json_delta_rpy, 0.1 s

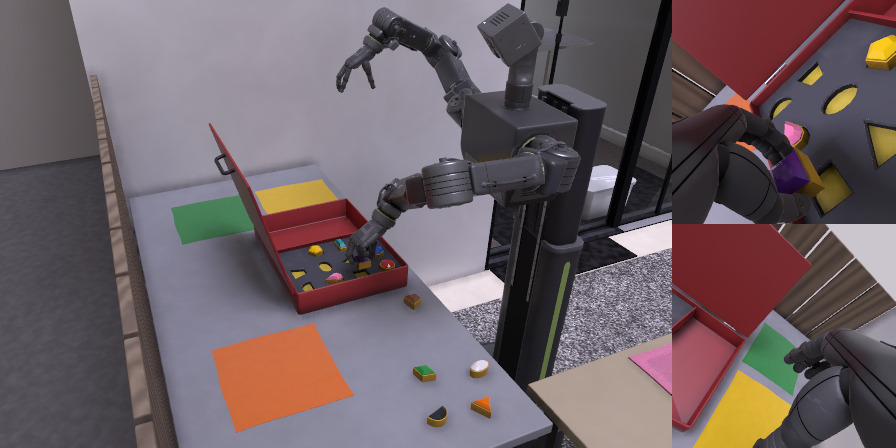R 353 -381 437, 0 0 -100, 100 0 0, 81, tips 13 -10 103, 18 89 104, 3 89 105, -11 90 102, -24 88 86. L 467 24 102, 0 1 -100, -100 -10 0, 30, tips 12 -18 104, 20 -60 105, 6 -61 105, -8 -35 47, -18 -35 43. Base. Camera 861 1223 951, -22 -83 -51, -96 27 -2

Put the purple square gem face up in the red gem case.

{"left": {"position": {"x": 0.0, "y": 0.1, "z": -2.2}, "grip": 0.19}}
